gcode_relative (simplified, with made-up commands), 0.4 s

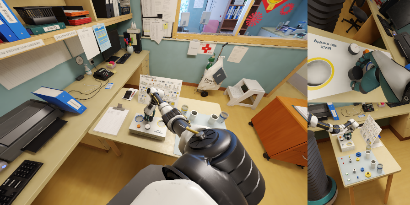R 453 -392 851, 0 0 -100, -4 100 0, 47, tips 15 16 124, 24 77 125, 6 78 125, -9 40 66, -22 40 59. Base. Head -43 45. Camera 53 -60 1561, 52 -48 -71, -68 -73 0

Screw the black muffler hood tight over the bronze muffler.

G91 G1 X-1.0 Y0.0 Z0.3
